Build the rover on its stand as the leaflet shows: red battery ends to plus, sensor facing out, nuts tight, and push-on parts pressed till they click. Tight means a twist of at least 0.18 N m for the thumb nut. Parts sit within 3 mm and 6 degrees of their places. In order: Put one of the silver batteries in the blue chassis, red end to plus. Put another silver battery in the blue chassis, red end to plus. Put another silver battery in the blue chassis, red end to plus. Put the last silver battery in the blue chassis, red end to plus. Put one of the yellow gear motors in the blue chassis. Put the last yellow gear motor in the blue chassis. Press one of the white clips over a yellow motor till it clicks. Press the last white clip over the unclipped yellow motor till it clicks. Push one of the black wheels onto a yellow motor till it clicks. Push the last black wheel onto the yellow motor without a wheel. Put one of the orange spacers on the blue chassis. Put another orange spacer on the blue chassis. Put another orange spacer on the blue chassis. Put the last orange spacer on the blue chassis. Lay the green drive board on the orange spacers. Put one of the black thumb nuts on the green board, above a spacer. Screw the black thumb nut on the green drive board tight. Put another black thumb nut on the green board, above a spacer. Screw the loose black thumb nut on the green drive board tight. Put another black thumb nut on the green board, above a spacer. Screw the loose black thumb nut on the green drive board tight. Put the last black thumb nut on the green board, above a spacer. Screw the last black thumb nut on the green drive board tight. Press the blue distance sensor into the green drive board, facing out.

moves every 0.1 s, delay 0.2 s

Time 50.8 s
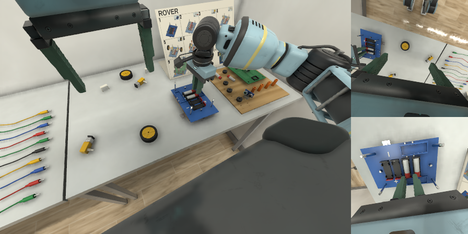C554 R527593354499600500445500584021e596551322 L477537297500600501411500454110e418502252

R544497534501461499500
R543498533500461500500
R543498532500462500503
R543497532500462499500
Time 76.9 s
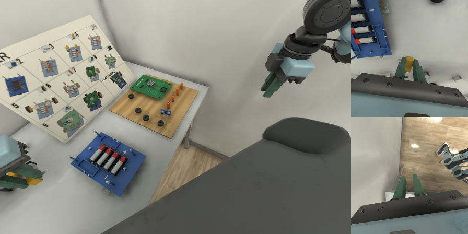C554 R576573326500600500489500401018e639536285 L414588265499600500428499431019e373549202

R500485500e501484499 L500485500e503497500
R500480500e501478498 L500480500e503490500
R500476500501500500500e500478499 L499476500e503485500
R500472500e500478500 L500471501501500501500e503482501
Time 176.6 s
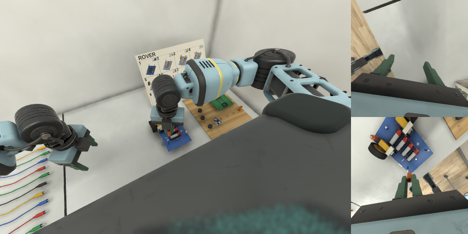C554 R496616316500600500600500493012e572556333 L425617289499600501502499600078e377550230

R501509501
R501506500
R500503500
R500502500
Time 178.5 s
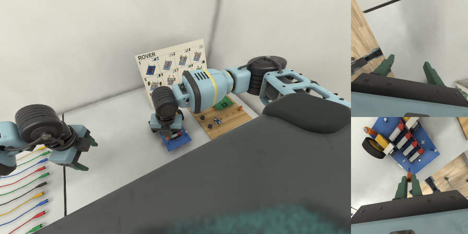C554 R495625315500600500600500495012e570561332 L425617289499600501502499600078e377551230

R500505500
R500506500
R500506500
R500504500
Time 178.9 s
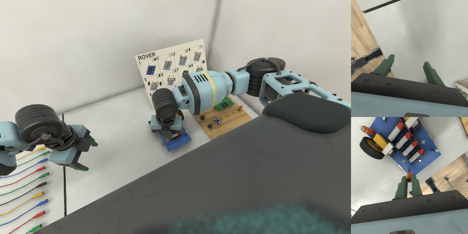C554 R495628316500600500600500495012e570562331 L425617289499600501502499600078e377551230

hold
hold
R500505500
R500511500
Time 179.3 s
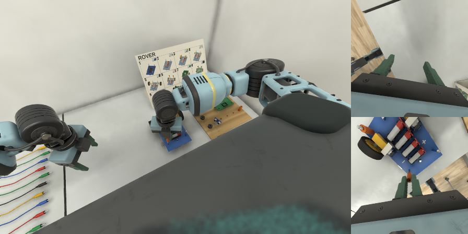C554 R495629316500600500600500495012e570563331 L425617289499600501502499600078e377550230

R500514500
R500514500
R500512500
R501510500
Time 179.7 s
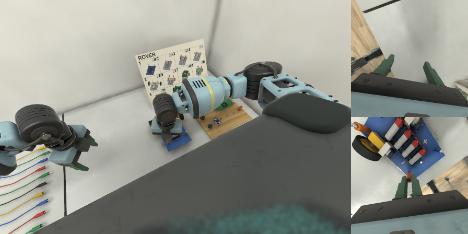C554 R495634316500600500600500495012e569565331 L425617289499600501502499600078e377551230

R501507500
R500504500500500500510
hold
hold
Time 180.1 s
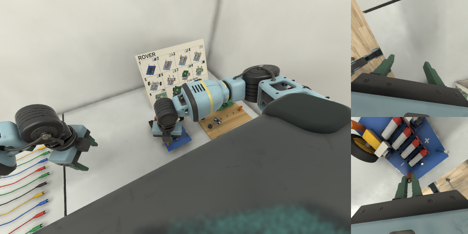C554 R495638316500600500600500495012e569567330 L425617289499600501502499600078e377551230

R500500500
R500498500
R501488501
R505478503500502500500
R522477511500511499500e523484502
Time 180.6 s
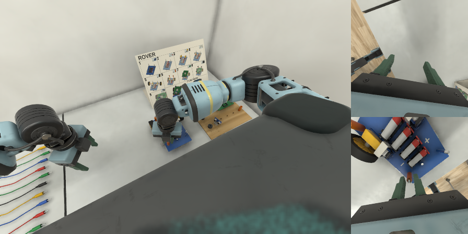C554 R495638315500600500600500495022e569567330 L425617289499600501502499600078e377551230

R539483519500521499500e541484498
R550490525500526500500
R554497526500528500503
R555500527500529500500
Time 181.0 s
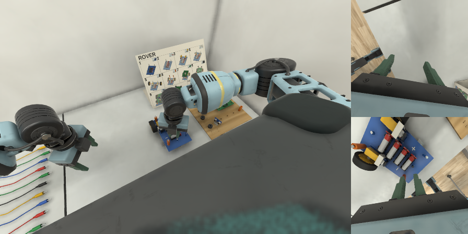C554 R504629320500600500598500479022e580561330 L425617289499600501502499600078e377550230

R556499527500529500500
R556499527500528500500
R556499528500528499500
R556499528500529499500
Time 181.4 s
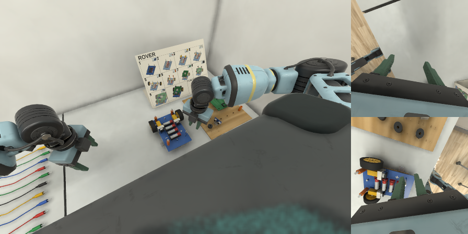C554 R528628332500600500580501439025e603557322 L425617289499600501502499600078e377551230

R555499528500529500500
R556500528500528500500
R555499528500528500503
R556499527500529499500
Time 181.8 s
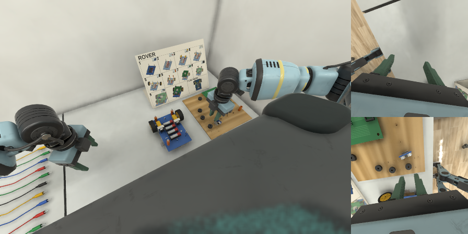C554 R553627344500600500546500411025e620552311 L425617289499600501502499600078e377551230

R556499527500528499500
R554500528500528500500
R549500528500526500500
R540499528501517499500
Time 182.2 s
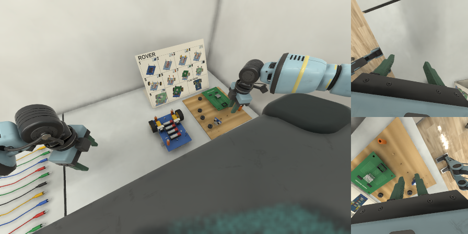C554 R577627356500600500504500400028e628548303 L425617289499600501502499600078e377551230

R529501526501507499500
R519507523e491502511
R513513519
R506513511
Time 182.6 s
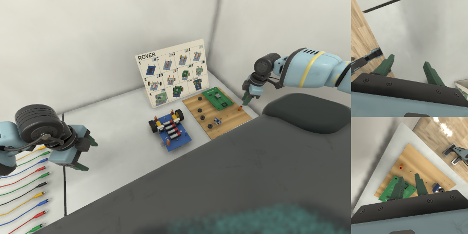C554 R595627368499600500478500403028e628548302 L425617289499600501502499600078e377550230

R502514502
R500510500
R500507500
R500504500
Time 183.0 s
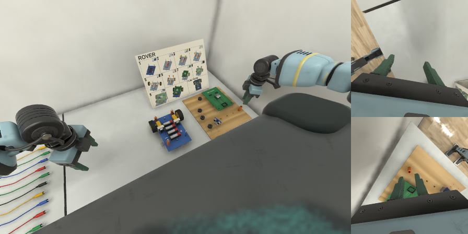C554 R598633373499600500478500402028e625550306 L425617289499600501502499600078e377551230

R500503500
hold
hold
hold
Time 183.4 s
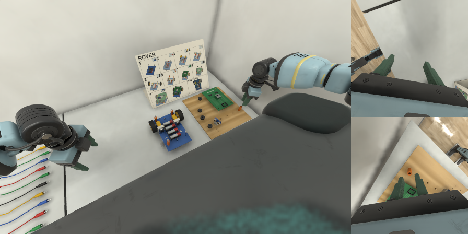C554 R598635373500600500478500402028e625551307 L425617289499600501502499600078e377551230

R500510500
R500519500499501500500
R500520500
R500515501
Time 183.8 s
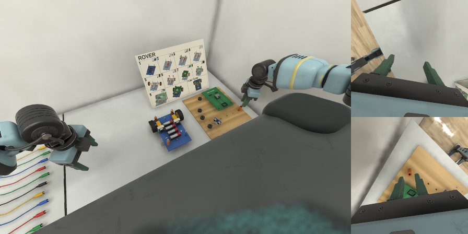C554 R598638373500600500478500403028e624551307 L425617289499600501502499600078e377551231

R500511500
R500507500
R501504499
R500503499
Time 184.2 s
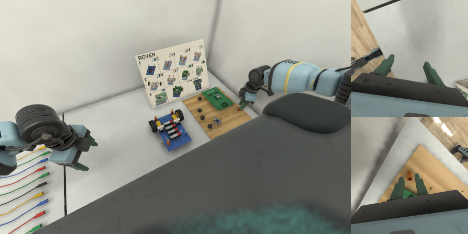C554 R598644373500600499477499403028e622554309 L425617289499600501502499600078e377551230

R500501500
hold
hold
R500500500500500500472
hold
